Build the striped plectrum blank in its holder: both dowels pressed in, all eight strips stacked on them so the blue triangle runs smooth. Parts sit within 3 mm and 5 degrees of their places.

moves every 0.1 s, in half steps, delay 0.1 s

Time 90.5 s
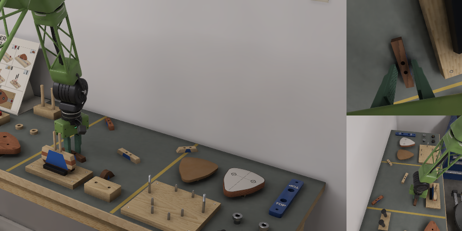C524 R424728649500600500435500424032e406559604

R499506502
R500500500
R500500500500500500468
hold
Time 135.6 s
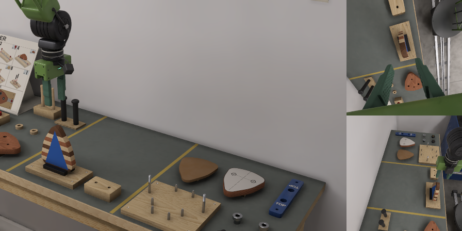C524 R418665619500600500449500414048e386516549

done
